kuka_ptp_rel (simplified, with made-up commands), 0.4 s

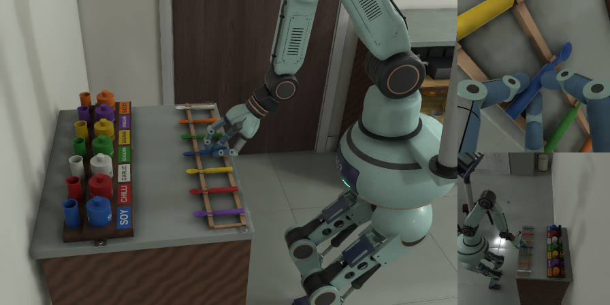R joints 4 19 145 -3 -36 61, 416 -24 25, 66 -2 -75, 36 -87 33, 13, tips 0 -14 145, 15 9 145, -11 7 146. Torso joints 224. Base. Camera 613 1049 776, -18 -80 -57, -98 19 4

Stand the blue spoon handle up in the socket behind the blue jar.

PTP_REL {A1 -2.89, A2 -5.17, A3 -8.37, A4 -0.69, A5 14.19, A6 -13.29}
GRIP(0.4)
SET_index({index_x 5.0, index_y 2.9, index_z 2.9})
SET_middle({middle_x -2.3, middle_y 0.1, middle_z 1.2})
